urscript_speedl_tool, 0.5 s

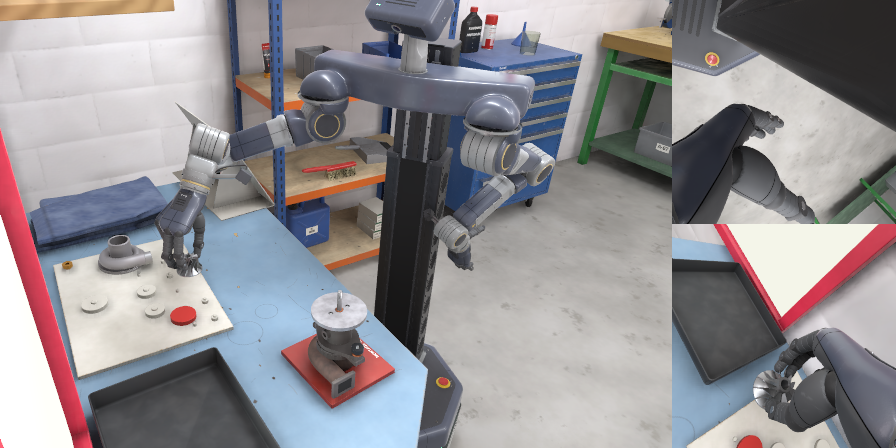R -280 626 920, -1 100 -1, -44 -2 -90, 32, tips 15 22 124, 24 69 125, 6 70 125, -10 43 56, -22 42 51. L 435 860 1381, 74 14 66, 27 -96 -10, 96, tips 15 12 123, 21 -106 124, 4 -106 125, -13 -107 122, -28 -104 102. Base. Camera 869, 2 50 86, 100 -3 0

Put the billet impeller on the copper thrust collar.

speedl(in_tool([0.226, -0.057, -0.002, -0.01, 0.02, -0.25]), a=5) # right
rq_move(208) # right
set_thumb([0.000, 0.000, 0.000]) # right
set_index([0.000, 0.000, 0.000]) # right
set_middle([0.000, 0.000, 0.000]) # right
set_ring([0.000, 0.000, 0.000]) # right
set_little([0.000, 0.000, 0.000]) # right
speedl(in_tool([-0.001, 0.000, 0.000, 0.00, 0.00, 0.00]), a=5) # left
rq_move(0) # left
set_thumb([0.000, 0.000, 0.000]) # left
set_index([0.000, 0.000, 0.000]) # left
set_middle([0.000, 0.000, 0.000]) # left
set_ring([0.000, 0.000, 0.000]) # left
set_little([0.000, 0.000, 0.000]) # left
set_base([0.000, 0.000, 0.000])
